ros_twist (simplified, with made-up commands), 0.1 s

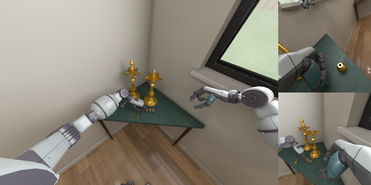R 528 -302 307, -11 49 -87, 97 22 1, 19, tips 22 30 153, 23 85 154, 9 54 92. L 625 46 9, -2 -15 -99, -8 99 -15, 0, tips 24 -46 133, 28 -70 136, 9 -54 93. Base. Head 6 48. Camera 135 8 804, 67 7 -74, 10 -100 0

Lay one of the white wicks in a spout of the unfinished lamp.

right_twist: {linear: {x: 0.000, y: 0.000, z: 0.000}, angular: {x: 0.00, y: 0.00, z: 0.00}}
right_gripper: {position: 0.019}
right_thumb: {thumb_x: 0.000, thumb_y: 0.000, thumb_z: 0.000}
right_index: {index_x: 0.000, index_y: 0.000, index_z: 0.000}
right_middle: {middle_x: 0.000, middle_y: 0.000, middle_z: 0.000}
left_twist: {linear: {x: 0.000, y: 0.000, z: 0.000}, angular: {x: 0.00, y: 0.00, z: 0.00}}
left_gripper: {position: 0.000}
left_thumb: {thumb_x: -0.001, thumb_y: -0.017, thumb_z: 0.000}
left_index: {index_x: -0.001, index_y: 0.014, index_z: 0.000}
left_middle: {middle_x: 0.000, middle_y: 0.000, middle_z: 0.000}
cmd_vel: {linear: {x: 0.000, y: 0.000}, angular: {z: 0.00}}
head: {pan: 0.00, tilt: 0.00}
